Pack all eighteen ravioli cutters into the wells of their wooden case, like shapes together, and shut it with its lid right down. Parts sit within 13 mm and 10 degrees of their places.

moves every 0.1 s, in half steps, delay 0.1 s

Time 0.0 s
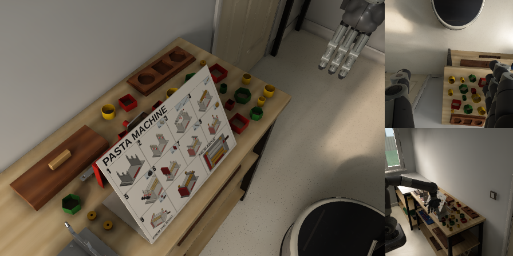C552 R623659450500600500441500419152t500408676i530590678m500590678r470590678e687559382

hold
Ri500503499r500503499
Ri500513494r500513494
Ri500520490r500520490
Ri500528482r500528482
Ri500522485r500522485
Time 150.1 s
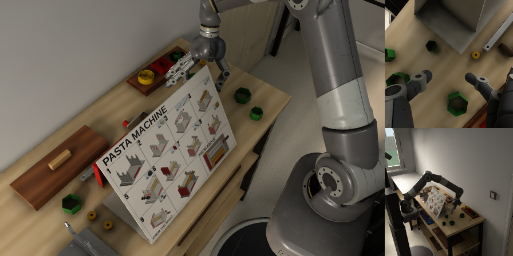C552 R522704454497595468400498504068t500453676i530622660m500545678r470624657e565585405

R537504472488534503500
R534502467488534503500
R530506465489534505500
R527506460489536505500
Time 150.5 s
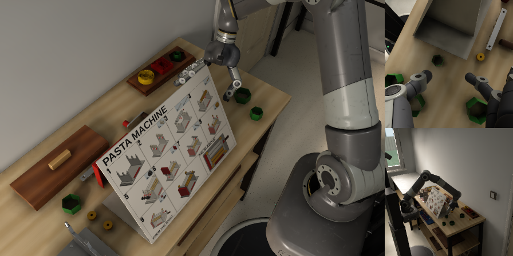C552 R530705447485591462405497531068t500453676i530622660m500545678r470624657e572581403

R521512458490532504500
R516518462493528504500
R512524469495522503500
R507530481497514502500
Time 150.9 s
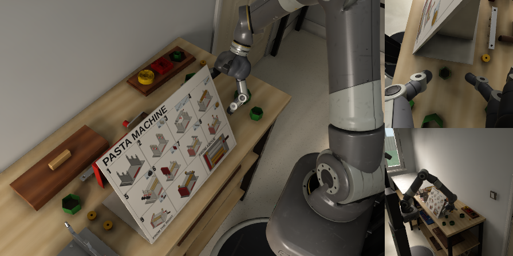C552 R534708438473588461415497553068t500453676i530622660m500545678r470624657e577577399

R504526491
hold
R500502500500500500500
hold
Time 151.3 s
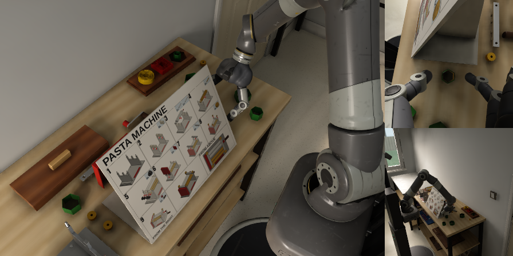C552 R535712436470587461418497556068t500453676i530622660m500545678r470624657e578578401

R500500500
R500504500t500509500i500503497m500492500
R500512500t500501500m500498500
R498520501500502500500t500502500i500501499m500497500r500497503
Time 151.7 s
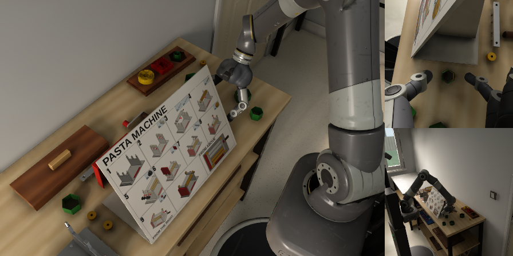C552 R535713436470587461418497557063t500456676i530622660m500542678r470624657e578578401

R498524501t500505500i500503497m500495500r500501500
R500522500m500495500
R500516500m500495500
R502512499t500506500m500495500
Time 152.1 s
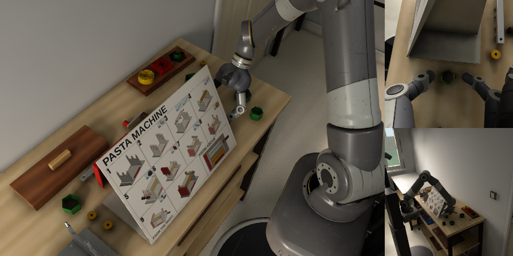C552 R534718436470587461418497557054t500460676i530620661m500537678r470624658e577581404

Rt500502499m500497499r500500499
R500500500t500503499i500502498m500496499r500499501
Ri500504496m500498500r500502498
Rt500502500i500502498m500498500r500501499
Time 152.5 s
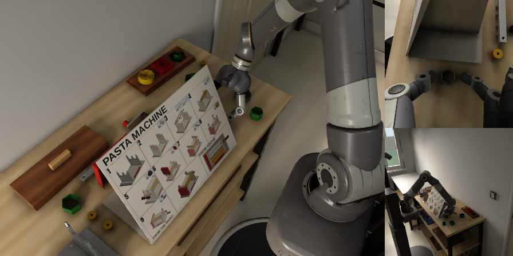C552 R534719436470587462418497557046t500463676i530620661m500533677r470621661e577581405

Rt500508501i500505495m500493501r500503497
Rt500511500m500489500r500503497
Rt500508500m500494500
Rt500503499i500504496m500497499r500503498
Rt500502499i500502498m500497499r500501499
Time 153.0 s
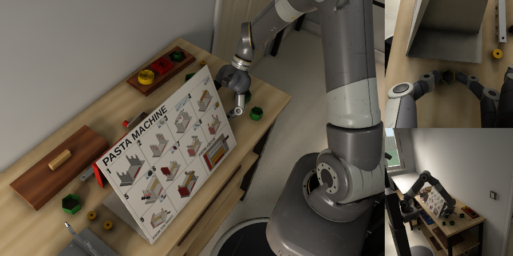C552 R534719436470587462418497557030t500472676i530619662m500525678r470621661e577581405

Rm500496499r500499500
R500490500t500502500i500502498r500497502
R500476500r500495504
R500458500i500503498
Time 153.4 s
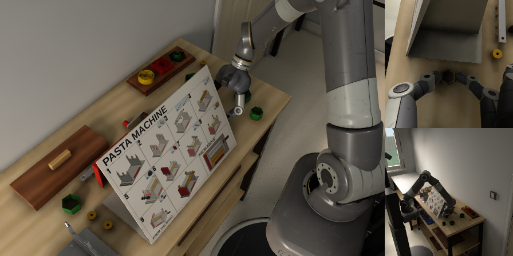C552 R534718436470587462418497557029t500472675i530617664m500524678r470620661e577581404

R499444503
R493444516500506500500
R486456530500514500500
R477472547500522500500
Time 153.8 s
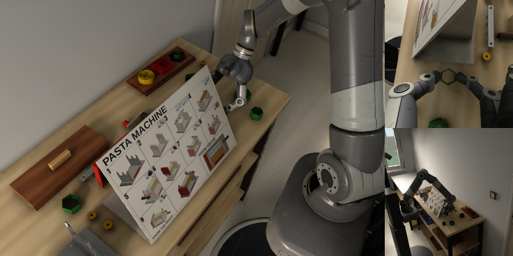C552 R534707438469588463419497559028t500472676i530619662m500524678r470616664e578576398

R470484566500528500500
R465490576498534501500
R464494579498536501500
R463494580501536502500
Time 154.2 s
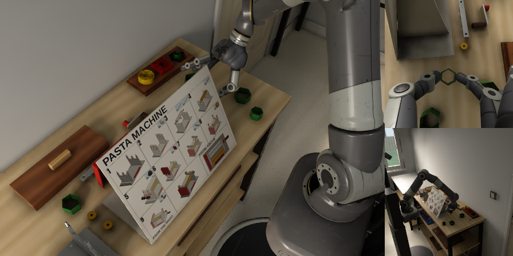C552 R527702452462587469433497574028t500472676i530619662m500524678r470616664e577578401

R463496580503538501500
R463496580503538501500
R464496582503536501500
R464496582501538502500
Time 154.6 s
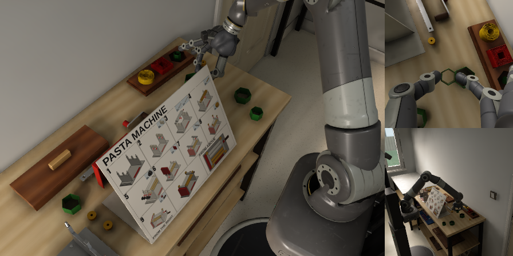C552 R519701470456588481457498590028t500472676i530619662m500524678r470616664e573583406

R461498581501538502500
R461498581503538501500
R461498581503538501500
R463498580503538501500
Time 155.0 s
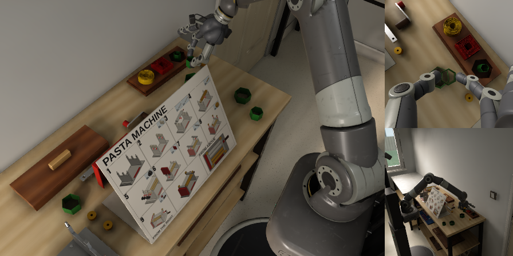C552 R510700488452588494484498599028t500472676i530619662m500524678r470616664e567590410

R463500577503536501500
R467506572503532501500
R471516560503528501500
R480524543503520501500
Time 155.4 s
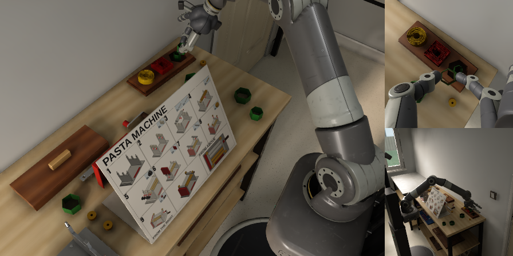C552 R502701505452588506510498599028t500472676i530619662m500524678r470616664e560598415

R489530524503512501500
R496526509503506501500
R499512503
hold
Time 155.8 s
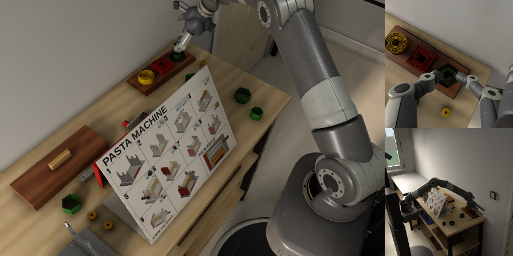C552 R499706512453588512520498598028t500472676i530619662m500524678r470616664e557604418

hold
hold
R497504499
R496508498500502500500
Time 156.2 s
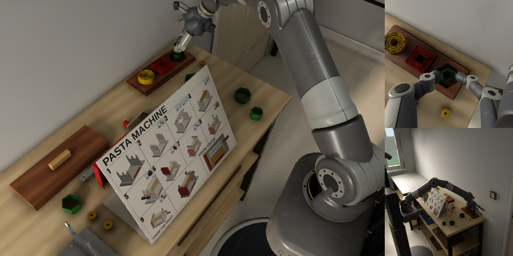C552 R499707512453588512520497598028t500472676i530619662m500524678r470616664e557604417

R496508498
R499506498
R500506500
R500508500e493504500
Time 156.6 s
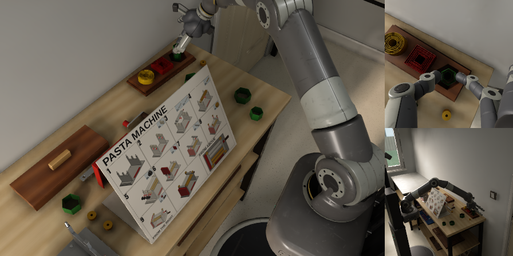C552 R499708512453588513521497598028t500472676i530619662m500524678r470616664e556604418

R500510500
R499514498
R503518501
R503522501
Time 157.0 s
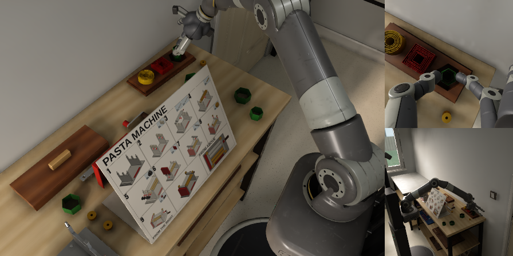C552 R499711512453588513521497598028t500472676i530619662m500524678r470616664e555605418

R502522499500498500500
R500520500
R500514500
R500510500
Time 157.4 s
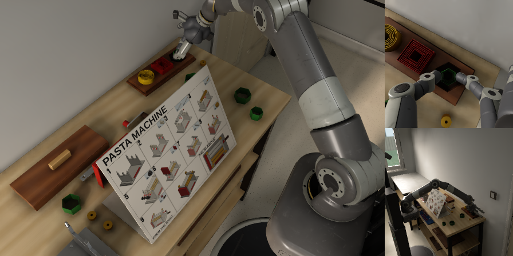C552 R499716512453588512520497598028t500472676i530619662m500524678r470616664e555608420

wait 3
Rt500501500m500499500
Rt500501500m500499500
Rt500498500m500502500
R500498500t500497500m500503500
